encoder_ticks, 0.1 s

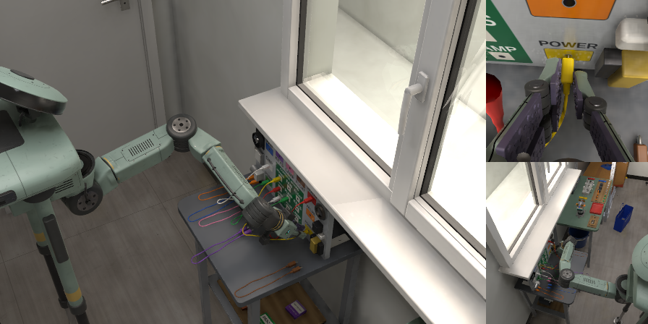R joints -7 99 102 96 -57 -78 -96, 792 -343 819, 65 -1 -76, -2 -100 -1, 11. Torso joints 611. Base. Camera -63 -1390 2361, 39 63 -68, 84 -54 -1
1970,3179,3209,3145,1401,1157,960,11,611,0,0,2048

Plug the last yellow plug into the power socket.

1970,3174,3212,3129,1411,1167,968,0,611,0,0,2048
